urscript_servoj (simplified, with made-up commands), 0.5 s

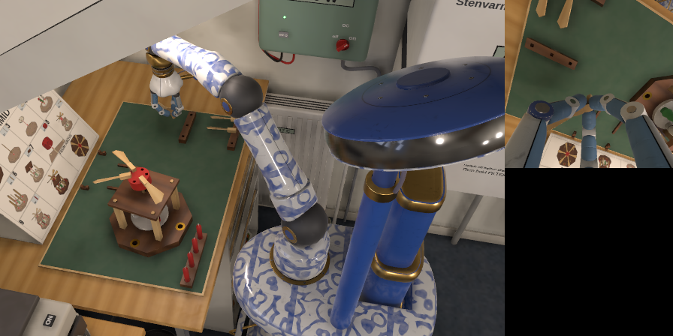R joints 36 34 -1 67 -1 80 -123, 487 -328 990, -4 -1 -100, 7 100 -2, 7, tips 0 -12 147, 8 4 145, -12 7 147. Torso joints 447. Base. Camera 52 721 2062, 12 -63 -77, -98 -19 0
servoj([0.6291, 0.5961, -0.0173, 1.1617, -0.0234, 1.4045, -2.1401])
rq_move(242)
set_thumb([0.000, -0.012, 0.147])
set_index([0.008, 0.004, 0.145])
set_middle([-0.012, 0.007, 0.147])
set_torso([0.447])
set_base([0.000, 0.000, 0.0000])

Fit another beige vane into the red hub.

servoj([0.3887, 0.4252, -0.1076, 1.2861, -0.0050, 1.4903, -1.3615])
rq_move(255)
set_thumb([0.000, -0.003, 0.142])
set_index([0.002, 0.000, 0.142])
set_middle([-0.002, -0.003, 0.140])
set_base([0.000, 0.000, 0.0001])
